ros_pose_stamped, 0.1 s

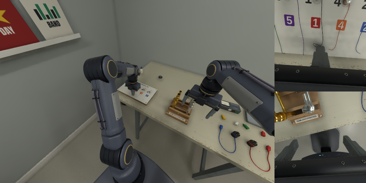R 443 42 1055, 0 0 -100, 0 -100 0, 110. L 413 461 896, 0 0 -100, 16 -99 0, 0. Camera 32 58 1455, 53 49 -69, 68 -73 0
right_pose: {position: {x: 0.4434, y: 0.0424, z: 1.0545}, orientation: {x: 1.000, y: 0.000, z: -0.001, w: 0.000}}
right_gripper: {position: 0.1100}
left_pose: {position: {x: 0.4134, y: 0.4614, z: 0.8965}, orientation: {x: 0.997, y: 0.082, z: -0.002, w: 0.001}}
left_gripper: {position: 0.0000}

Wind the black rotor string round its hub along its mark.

left_pose: {position: {x: 0.4584, y: 0.4962, z: 0.8950}, orientation: {x: 0.997, y: 0.082, z: -0.001, w: 0.000}}
left_gripper: {position: 0.0027}
